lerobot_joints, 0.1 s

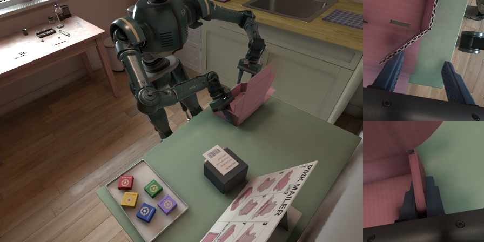R joints 66 24 -91 105 25 -82 86, 513 -47 25, 66 -1 -76, 0 -100 1, 9. L joints 50 58 -62 113 80 -79 -41, 401 209 28, 0 -28 -96, -100 0 0, 56. Torso joints 358. Base. Camera 915 -695 783, -53 46 -71, 70 71 -7
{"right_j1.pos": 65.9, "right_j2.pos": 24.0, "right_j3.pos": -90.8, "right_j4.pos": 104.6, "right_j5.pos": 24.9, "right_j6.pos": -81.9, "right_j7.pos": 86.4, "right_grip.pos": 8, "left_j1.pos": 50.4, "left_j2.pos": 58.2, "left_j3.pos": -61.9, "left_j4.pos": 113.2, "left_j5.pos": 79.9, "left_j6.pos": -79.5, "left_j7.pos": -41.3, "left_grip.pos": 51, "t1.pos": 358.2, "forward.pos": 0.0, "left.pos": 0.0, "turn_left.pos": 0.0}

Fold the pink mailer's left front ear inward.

{"right_j1.pos": 65.8, "right_j2.pos": 23.8, "right_j3.pos": -91.5, "right_j4.pos": 104.6, "right_j5.pos": 23.5, "right_j6.pos": -82.2, "right_j7.pos": 86.7, "right_grip.pos": 0, "left_j1.pos": 52.9, "left_j2.pos": 51.7, "left_j3.pos": -62.7, "left_j4.pos": 109.0, "left_j5.pos": 78.1, "left_j6.pos": -81.8, "left_j7.pos": -39.3, "left_grip.pos": 51, "t1.pos": 358.1, "forward.pos": 0.0, "left.pos": -0.1, "turn_left.pos": 0.0}
